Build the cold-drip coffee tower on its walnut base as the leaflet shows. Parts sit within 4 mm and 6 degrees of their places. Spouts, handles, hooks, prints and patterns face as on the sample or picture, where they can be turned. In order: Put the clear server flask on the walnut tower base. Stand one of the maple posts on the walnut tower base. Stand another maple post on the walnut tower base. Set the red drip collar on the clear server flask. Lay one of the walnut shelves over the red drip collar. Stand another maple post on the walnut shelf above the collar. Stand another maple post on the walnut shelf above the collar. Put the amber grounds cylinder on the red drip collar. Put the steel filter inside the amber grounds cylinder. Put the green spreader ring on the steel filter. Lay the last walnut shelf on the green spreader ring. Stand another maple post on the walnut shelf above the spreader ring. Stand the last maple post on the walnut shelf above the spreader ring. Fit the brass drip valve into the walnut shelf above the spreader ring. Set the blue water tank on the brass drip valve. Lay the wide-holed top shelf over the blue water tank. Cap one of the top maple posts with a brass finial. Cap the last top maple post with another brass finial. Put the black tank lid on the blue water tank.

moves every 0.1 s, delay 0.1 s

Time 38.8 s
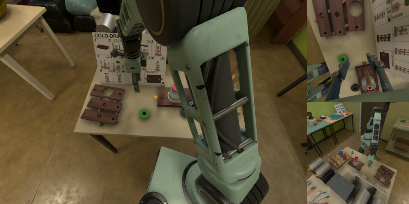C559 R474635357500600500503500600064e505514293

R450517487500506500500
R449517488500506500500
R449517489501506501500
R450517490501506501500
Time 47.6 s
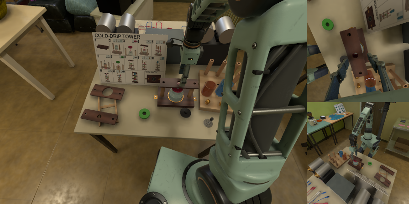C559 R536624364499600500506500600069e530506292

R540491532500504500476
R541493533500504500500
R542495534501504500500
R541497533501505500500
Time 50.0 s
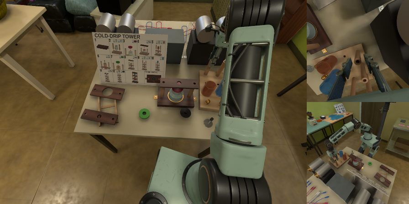C559 R584636402500600500523500597045e551538326

R500504500500500500460
R500500500500500500466
hold
hold
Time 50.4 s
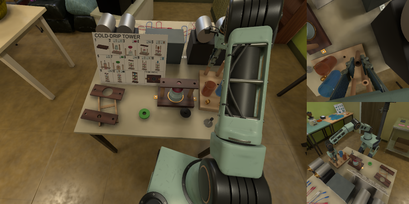C559 R584638402500600500523500597022e551538327

hold
R500494500
R500487500
R497478498
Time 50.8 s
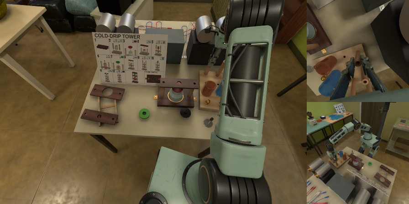C559 R584635402500600500523500597021e551537326

R492472495
R481469490
R470470484
R462472479
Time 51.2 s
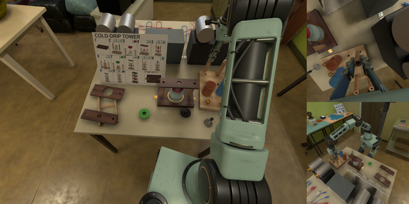C559 R578624399500600500523500597021e548531322

R460475478
R459478478
R459479478
R459479477
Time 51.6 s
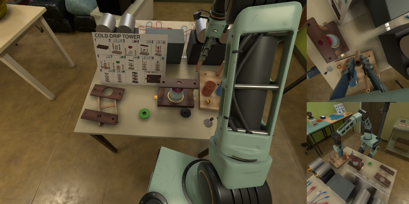C559 R558613388500600501523499597021e536515308

R459479477
R458479477
R458479477
R460479477
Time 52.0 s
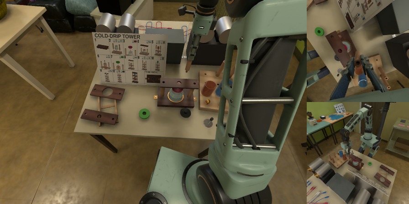C559 R541603379500600500523500597021e530507295

R458479477
R458483476
R458489476
R462500478
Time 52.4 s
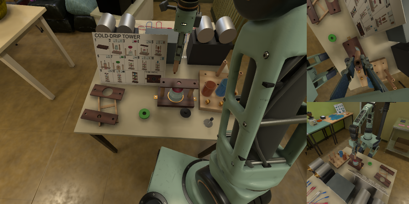C559 R522596368500600500523500597021e527502284

R468510481
R480514488
R492512495
R498508499
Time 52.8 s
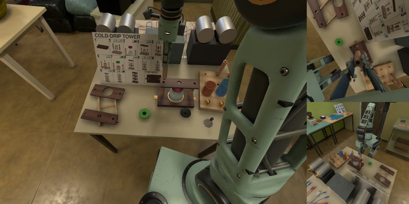C559 R513600362500600500523500597021e526501281

hold
hold
hold
R500502500
R501504500
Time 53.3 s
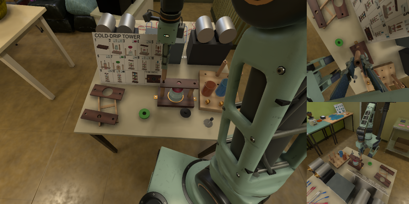C559 R512602362500600500523500597021e526501281

R501506500
R500506500
R500507500
R500508500
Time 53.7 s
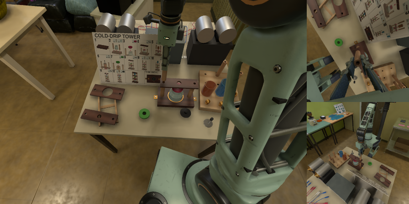C559 R513604362500600500523500597021e525502282

R500509500
R500509499
R500510499
R500513499
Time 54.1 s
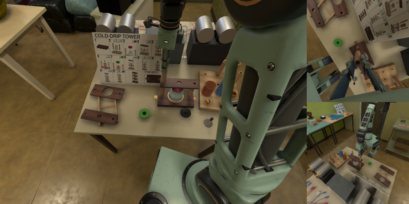C559 R513607362500600500523500597021e525502283

R500514500
R500515499
R500514499
hold
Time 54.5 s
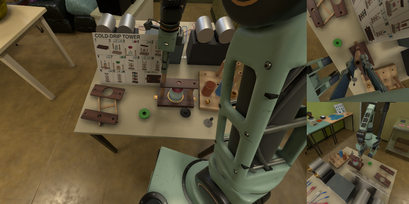C559 R513609363499600501523499597021e525503284

hold
R500506499
R500501500499500500513
R500500500
hold
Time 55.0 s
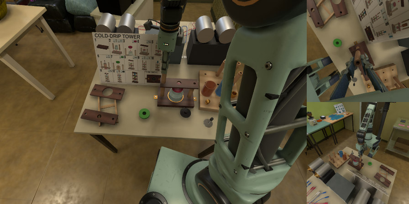C559 R513609362499600500523500597028e525502283

hold
R500498500
R500493500
R500486500
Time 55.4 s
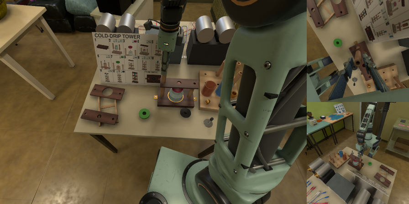C559 R513609362499600500523500597035e525502283

R500478500
R503473502
R515474506
R529480512
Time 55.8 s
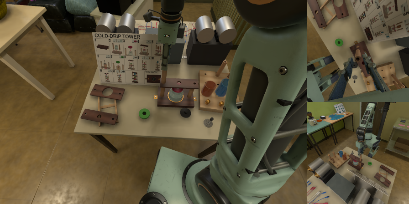C559 R514599363499600500522500597035e527501281

R541492517
R547504520
R549512520
R550515520500500500510
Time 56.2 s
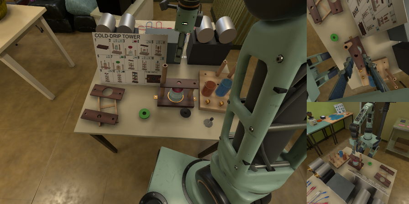C559 R532597370499600500523501597035e530503287

R549516520
R550516521
R549516521501500499500
R549515520
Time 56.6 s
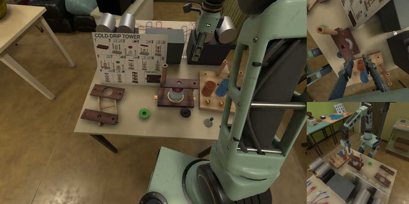C559 R553603379499600499523501597035e536509299

R549516520
R548516520
R547517520
R548518520
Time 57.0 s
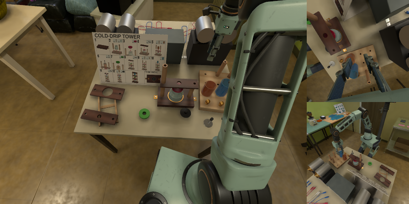C559 R574610388499600499523501597045e545518311

R548520520
R547521519
R541523517
R535525515
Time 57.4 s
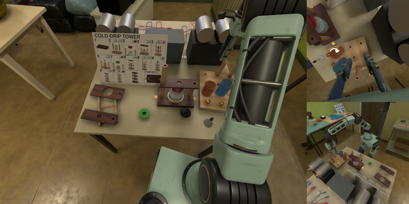C559 R595619396499600499523501597045e557532321

R520522509
R508516503
R501508501
hold
